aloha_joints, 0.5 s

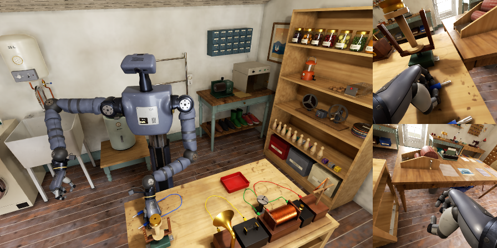R joints 3 97 -39 117 40 -18 83, 439 -401 1002, 10 35 -93, 97 -26 0, 14, tips 17 26 106, 18 67 108, 6 44 74, -10 40 66, -21 39 60. L joints 18 6 -51 87 -18 -72 96, 523 0 846, 20 -30 -93, -83 -55 0, 1, tips 18 -34 106, 19 -57 107, 7 -44 66, -10 -40 59, -21 -40 54. Torso joints 832. Base. Camera 1118 235 1798, -86 -1 -50, 2 100 -4
[0.319, 0.111, -0.891, 1.510, -0.322, -1.259, 1.670, 0.01, 0.018, -0.034, 0.106, 0.019, -0.057, 0.107, 0.007, -0.044, 0.066, -0.010, -0.040, 0.059, -0.021, -0.040, 0.054, 0.052, 1.686, -0.678, 2.037, 0.691, -0.321, 1.452, 0.15, 0.017, 0.026, 0.106, 0.018, 0.067, 0.108, 0.006, 0.044, 0.074, -0.010, 0.040, 0.066, -0.021, 0.039, 0.060, 0.832, 0.000, 0.000, 0.000]

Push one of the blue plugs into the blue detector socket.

[0.328, 0.091, -0.889, 1.625, -0.406, -1.459, 1.700, 0.00, 0.019, -0.039, 0.104, 0.019, -0.051, 0.105, 0.007, -0.045, 0.063, -0.010, -0.042, 0.056, -0.022, -0.042, 0.051, 0.051, 1.685, -0.678, 2.036, 0.691, -0.321, 1.452, 0.15, 0.017, 0.026, 0.106, 0.018, 0.068, 0.107, 0.006, 0.044, 0.074, -0.010, 0.041, 0.067, -0.021, 0.039, 0.060, 0.832, 0.000, 0.000, 0.000]
